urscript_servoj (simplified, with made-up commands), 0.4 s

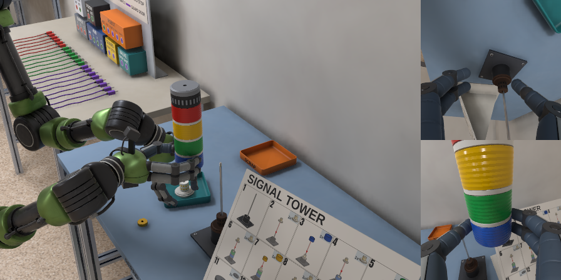R joints 25 4 121 84 -89 38, 598 -229 338, 93 36 -9, 36 -93 1, 49, tips 0 -33 145, 12 34 146, -12 34 146. L joints -35 13 102 -38 -84 -98, 570 -50 126, 32 -27 -91, 71 70 5, 60, tips 0 39 145, 12 -38 147, -12 -38 147. Torso joints 667. Base. Camera 653 -1173 923, -1 87 -50, 100 -1 -3
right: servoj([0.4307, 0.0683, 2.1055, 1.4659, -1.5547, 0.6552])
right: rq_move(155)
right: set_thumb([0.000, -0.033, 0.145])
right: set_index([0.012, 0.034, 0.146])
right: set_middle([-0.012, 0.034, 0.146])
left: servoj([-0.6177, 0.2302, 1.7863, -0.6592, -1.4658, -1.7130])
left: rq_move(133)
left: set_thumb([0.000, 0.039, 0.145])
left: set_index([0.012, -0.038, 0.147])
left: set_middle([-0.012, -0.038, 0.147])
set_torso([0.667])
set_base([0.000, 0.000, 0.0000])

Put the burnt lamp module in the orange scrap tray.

right: servoj([0.4445, 0.0710, 2.1117, 1.4728, -1.5653, 0.6620])
right: rq_move(185)
right: set_thumb([0.000, -0.007, 0.137])
right: set_index([0.012, 0.011, 0.140])
right: set_middle([-0.012, 0.011, 0.140])
left: servoj([-0.6221, 0.3570, 1.5537, -0.7603, -1.4431, -1.3443])
left: rq_move(134)
set_base([0.000, 0.000, -0.0003])
